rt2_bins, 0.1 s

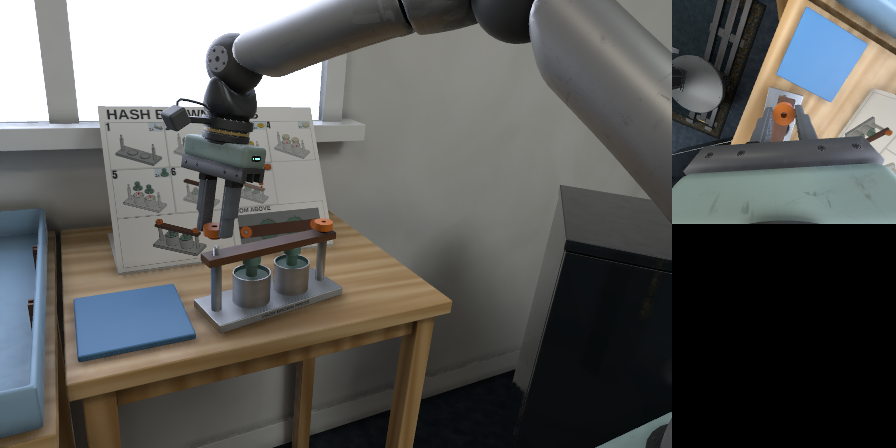R 595 315 152, -9 15 -98, 86 52 0, 30. Base. Camera -61 488 421, 81 -46 -36, -46 -88 8

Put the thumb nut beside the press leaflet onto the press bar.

0 128 128 126 128 128 128 253 128 128 128
